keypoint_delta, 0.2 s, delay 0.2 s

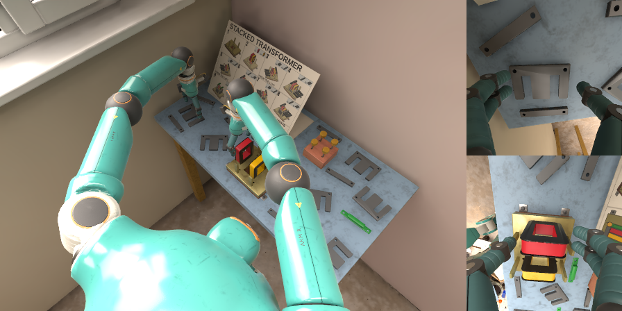R -15 804 564, -1 100 -1, 63 1 77, 77, tips 0 -47 145, 12 46 146, -12 46 147. L -205 864 789, -1 100 0, 46 0 -89, 90, tips 0 54 145, 12 -53 147, -12 -53 147. Base. Camera 916, -5 84 54, 100 6 0

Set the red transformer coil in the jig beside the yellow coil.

R500500500508500510492500490t500508500i500492500m500493500 L500500500502500495498500503t500501500i500500500m500500500 B500500500
